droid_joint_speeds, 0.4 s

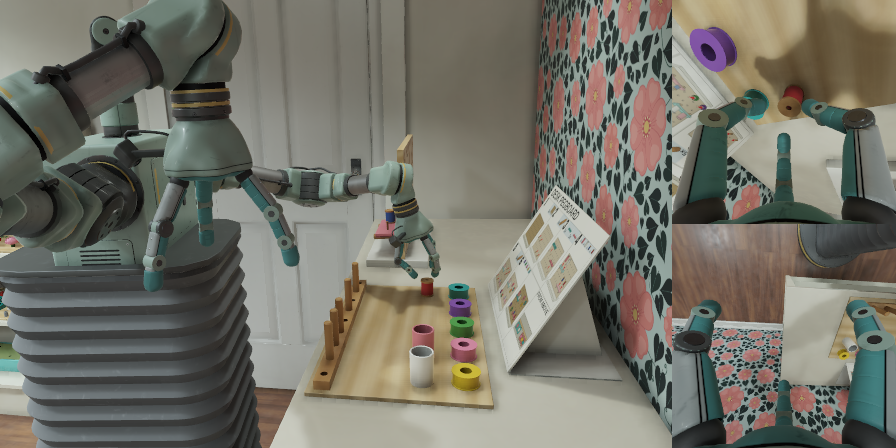R joints 144 77 -107 118 -128 156 104, 304 -410 351, 0 0 -100, 57 82 0, 142, tips 0 -82 147, 71 41 147, -71 41 147. L joints 64 39 -60 89 93 -108 74, 611 256 76, 30 -1 -96, -95 4 -30, 48, tips 0 31 146, 27 -16 146, -28 -16 146. Torso joints 397. Base. Camera 470 -952 530, -6 96 -26, 100 5 -5

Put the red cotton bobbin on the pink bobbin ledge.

[0.00, 0.00, 0.00, 0.00, 0.00, 0.00, 0.00, 0.00, 0.000, 0.000, 0.000, 0.000, 0.000, 0.000, 0.000, 0.000, 0.000, -0.09, -0.01, 0.01, -0.03, -0.11, 0.10, -0.07, 0.67, 0.000, 0.000, 0.000, 0.000, 0.000, 0.000, 0.000, 0.000, 0.000, 0.000, 0.000, 0.000, 0.000]
